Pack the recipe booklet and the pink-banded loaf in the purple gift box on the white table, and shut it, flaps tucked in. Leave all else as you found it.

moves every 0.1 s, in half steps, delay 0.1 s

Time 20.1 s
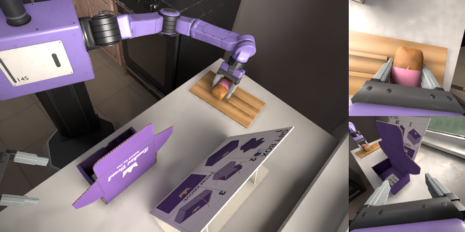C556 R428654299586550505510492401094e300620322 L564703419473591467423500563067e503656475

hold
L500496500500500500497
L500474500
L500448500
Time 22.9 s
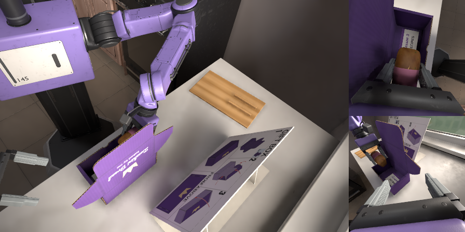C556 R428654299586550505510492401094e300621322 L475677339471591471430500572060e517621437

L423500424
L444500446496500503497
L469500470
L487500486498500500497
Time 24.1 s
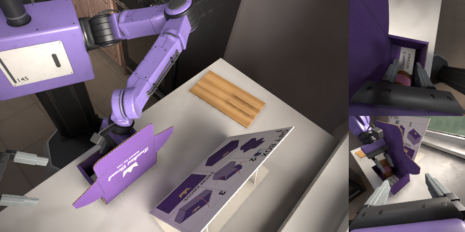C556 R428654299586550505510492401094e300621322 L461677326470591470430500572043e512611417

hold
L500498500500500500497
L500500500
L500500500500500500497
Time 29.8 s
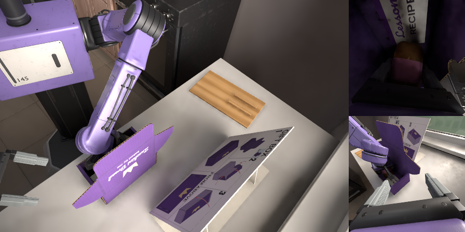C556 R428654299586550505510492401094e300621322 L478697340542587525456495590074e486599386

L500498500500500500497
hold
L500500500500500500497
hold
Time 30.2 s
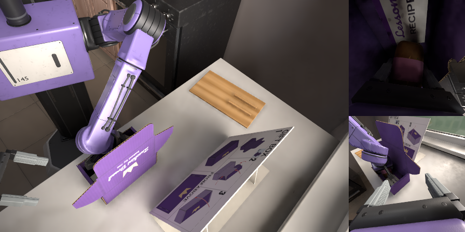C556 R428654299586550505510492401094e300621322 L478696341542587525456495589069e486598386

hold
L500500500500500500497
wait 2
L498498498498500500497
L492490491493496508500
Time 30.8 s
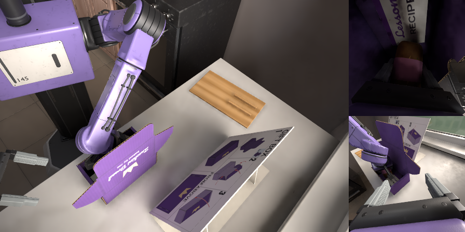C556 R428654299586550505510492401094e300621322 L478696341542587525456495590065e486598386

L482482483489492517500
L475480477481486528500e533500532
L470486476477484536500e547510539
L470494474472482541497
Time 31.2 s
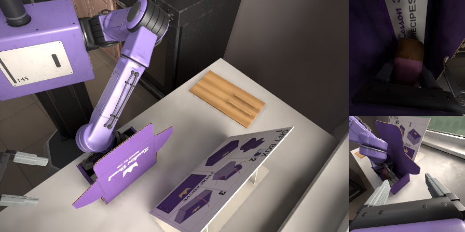C556 R428654299586550505510492401094e300621322 L475694338533592522452497588063e489598389

L470500476472482543500
L472506475470482543500
L472508475468482541500
L475510477465484540497
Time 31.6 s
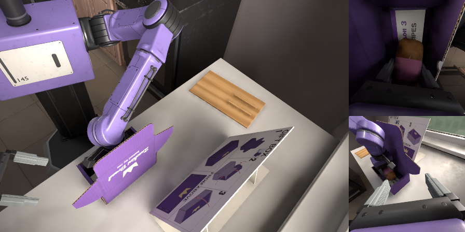C556 R428654299586550505510492401094e300621322 L470694334508599508444498583062e499603397

L475510479465484540496
L477512480465486540508
L477514480465486540508
L479516480464488540500
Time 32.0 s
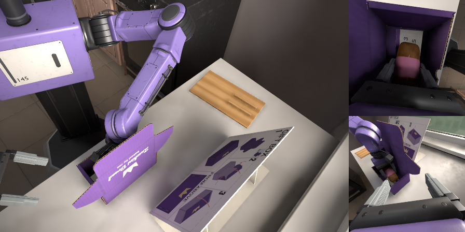C556 R428654299586550505510492401094e300621322 L465696330484598487436500577060e509612407

L482516483463490538500
L485518487468492533500
L490520492475494526500
L495520495485498515500
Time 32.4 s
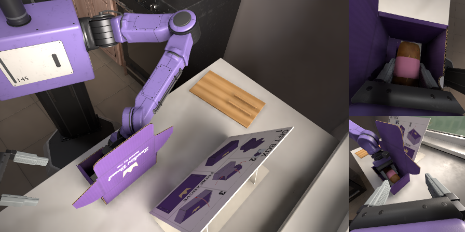C556 R428654299586550505510492401094e300621322 L462699327464587466431500573059e516623417

L498518498491500508500
L498512500496500503500
hold
hold
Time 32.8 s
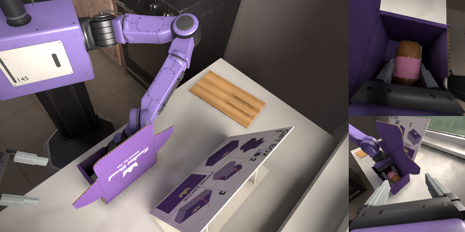C556 R428654299586550505510492401094e300621322 L462701326458581459431501572060e518627419

hold
hold
L500506500502500500518
hold
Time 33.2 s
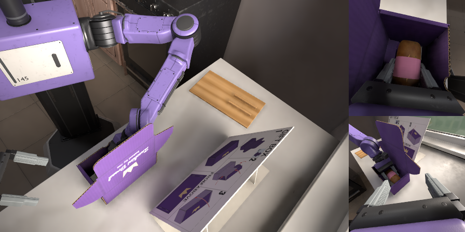C556 R428654299586550505510492401094e300621322 L461702326458581459430501572059e518627419

L500504500
hold
L498496502
L500476502
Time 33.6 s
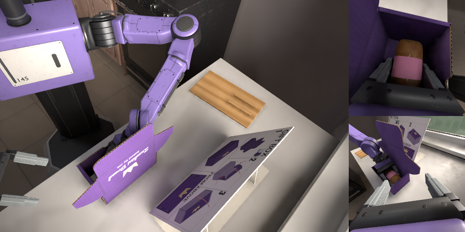C556 R428654299586550505510492401094e300621322 L461702326458581459430500572078e518627419

L501452504
L503418505
L500396510500502500500
L492388520503506495500
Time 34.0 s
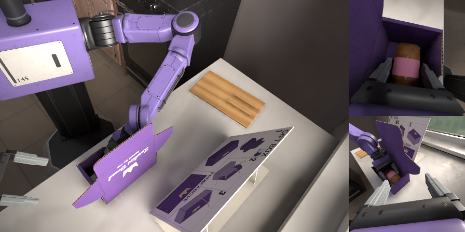C556 R428654299586550505510492401094e300621322 L462695327458581459430500572078e518625422

L482396532508510490500
L475424538511514485500
L475452536511514485500
L481480525508510490500
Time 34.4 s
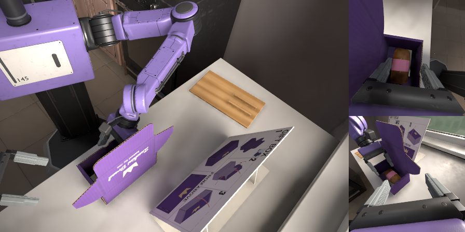C556 R428654299586550505510492401094e300621322 L460677331460584463434501575078e517620426

hold
hold
hold
B500500501
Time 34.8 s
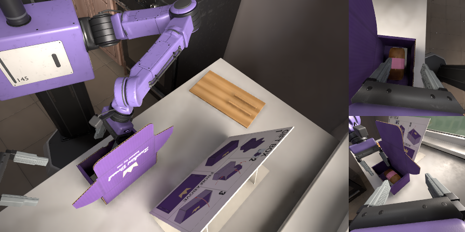C556 R428654299586550505510492401094e300621322 L457675334463587468437501578078e516617426

B496500510
B489500526
R501498504 L501498504 B481499546
R504496507 B476499560
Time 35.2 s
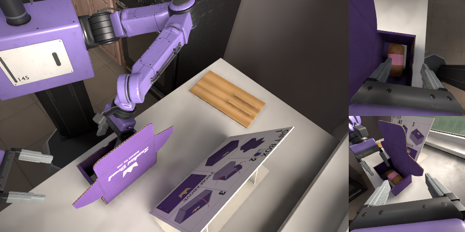C556 R432655303586550509514493401094e302621322 L460675339464587467434501575078e515617431

L502498508 B474498567
L501500504 B474498566
B477499558
B482499543
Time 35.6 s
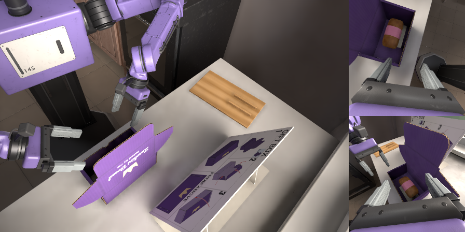C556 R449654324583550524532492406094e317621318 L469675365471587460421501561078e507617464

R498500498 B490499525
L499500494
R499502494
hold
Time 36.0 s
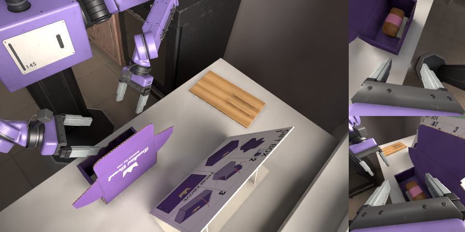C556 R453654332581550529538492408094e325620317 L471674374473587458417501556078e501617479

hold
hold
L500500502
hold
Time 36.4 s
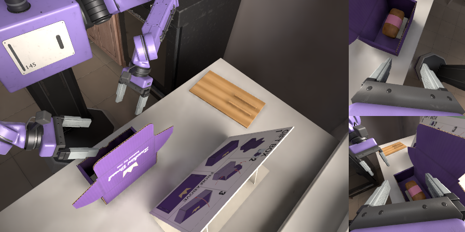C556 R452654332581550529538492408094e324621317 L471674374473587459418501557078e501617478

hold
hold
hold
R495492485491496506460 L510484488502502498472 B500500500
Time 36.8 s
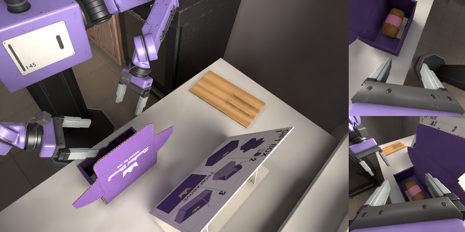C556 R452654331581550529538492408094e324621317 L471675373473587459418501557078e501617478

R491486467481494514460 L521466473505504497500
R486476442468488525473 L537442453509508494500
R482470422462484533500 L547428441511510492500
R481466408458482542500 L555418433512514489500
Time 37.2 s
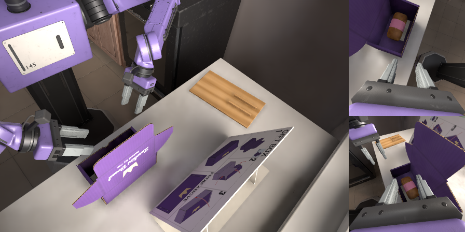C556 R451651325575561526543485411050e325617318 L475668368474589463419501559050e501614473

R483468401459480547500 L559418430512514489500
R491476398462480555500 L566426427512514489500
R499484398470480560500 L576438425512512489500
R513500407481482557500 L584456425514512491500
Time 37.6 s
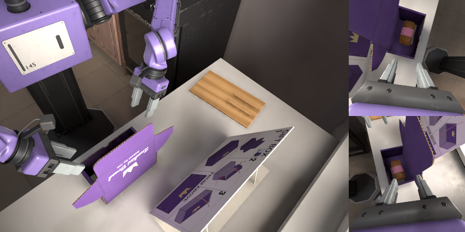C556 R448647307550585517559480422050e337607321 L486654356477593472425501566050e497605457

R525512423493486553500 L587472429512512491500
R527520445500492541500 L576488443511510492500
R524518466503496526500 L558496457507508492500
R516510487505498513500 L534500478
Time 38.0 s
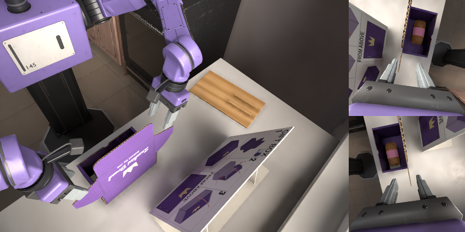C556 R451648294522596517569497428050e365605328 L500649344479596481430499571050e491604437

L514500491
L504500499
hold
hold
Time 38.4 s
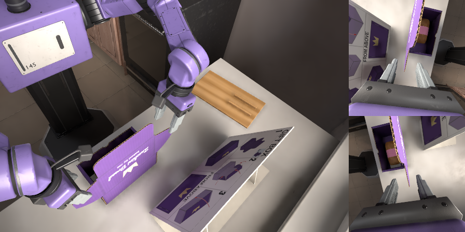C556 R453649294518597518570501428050e375609331 L503649342481596482431500572050e488605431

R503518504498500498480 L497516496500500498480
R506534507 L493534495
R508548511 L488548492
R510552508 L488552492
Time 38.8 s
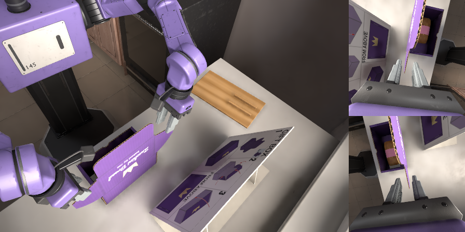C556 R453653294519597517570499428030e373609330 L502653341482597482431501572030e489606432

R510548508 L492548491
R508538507 L492538493
R503522505 L495522497
hold
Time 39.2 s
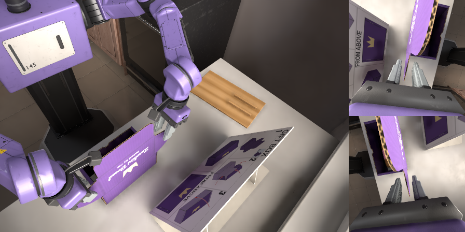C556 R455661296519597517570499428030e372612328 L501661340482597482431500572030e490609431

hold
hold
hold
R500500500500500500497 L500500500500500500497
hold
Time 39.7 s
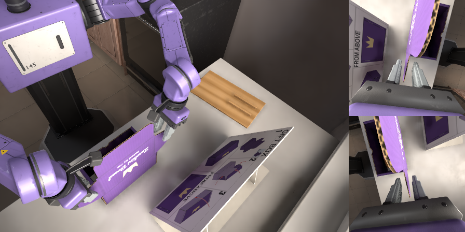C556 R455661296519597517570499428030e371612327 L501661340482597482431500572030e491609431

L500500500500500500497
R500498500500500500497
L500498500500500500497
R500500500500500500497
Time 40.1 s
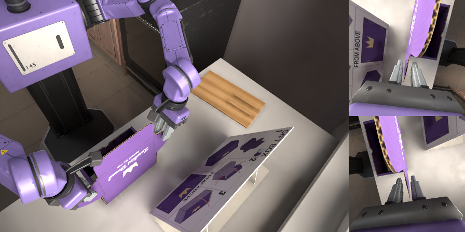C556 R455661296519597517569499428024e371612327 L501661340482597482431500572021e491609431

L498498500500500500497
R500500500500500500497 L498500500
L500500500500500500497
R500500500500500500497
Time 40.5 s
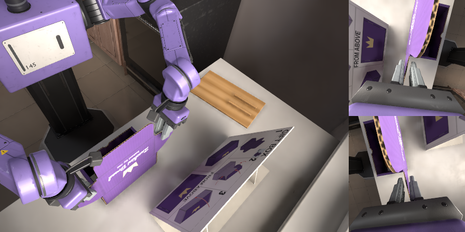C556 R455661296519597517569499428018e372612327 L500661340482597482431500572015e491609431

L500500500500500500497
R498500500500500500497
L498500500500500500497
R500498500500500500497
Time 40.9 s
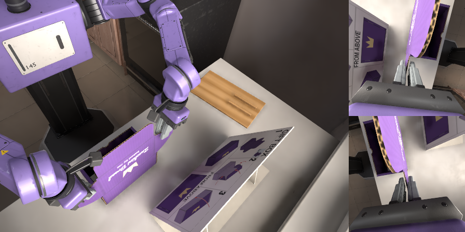C556 R455661296519597518569499428012e372612327 L501661340482597482431500572008e491609431

L500500500500500500497
R500500502500500500497
hold
hold
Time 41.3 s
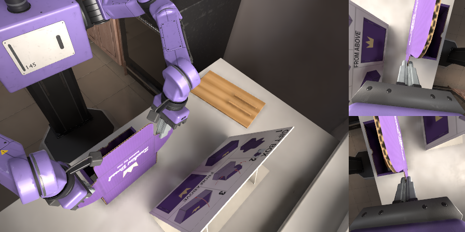C556 R455661296519597517569499428002e372612328 L500661340482597482431500572002e491609431

R498500502500508500500 L498500502500492500497
R497500505500522500500 L496500503500478500500
R494500509500540500500 L491500506500458500500
R491500514500560500500e454470493 L488500509500440500507
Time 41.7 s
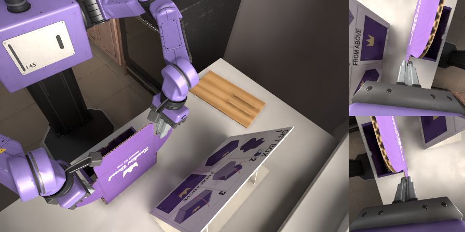C556 R455661296520597516564499423002e370611327 L500661340483597480425501567002e491609432

R492500518500574500500e450464496 L482500510500426500500e502472536
R492500520502582500500e455462501 L480500510500418500500
R494500522502584500500 L479500506500416500500
R498500521502584500500 L478500503500416502500
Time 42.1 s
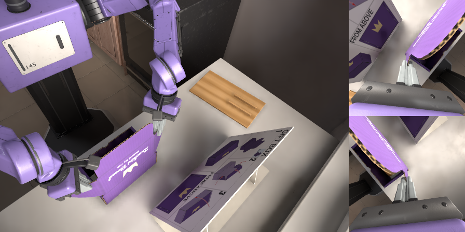C556 R453661299525597506525499403002e362606326 L497661342494597475404501528002e492605438

R501500522500584500500 L478500501500416502500
R503500522500584500500 L477500497500416502500
R505500523500584498500 L477500497498416500500
R505502523499584496500 L476502495496416499500
